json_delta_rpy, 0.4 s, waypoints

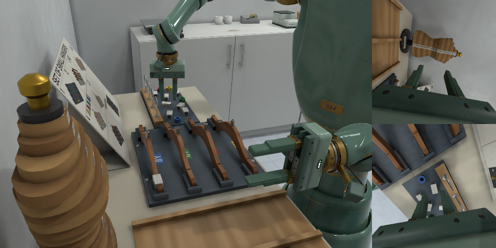R 365 -444 85, 0 1 -100, 79 -61 -1, 30. L 540 78 189, 93 -36 0, 0 0 100, 52. Base. Camera 869 321 487, -53 -70 -49, -80 60 0

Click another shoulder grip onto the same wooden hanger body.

{"right": {"position": {"x": -3.8, "y": -4.4, "z": -60.2}, "rotation": {"roll": -0.4, "pitch": -0.2, "yaw": -0.8}}, "left": {"position": {"x": 0.2, "y": 0.1, "z": -0.1}}, "base": {"forward": 0.0, "left": 0.1, "turn_left": 0.0}}
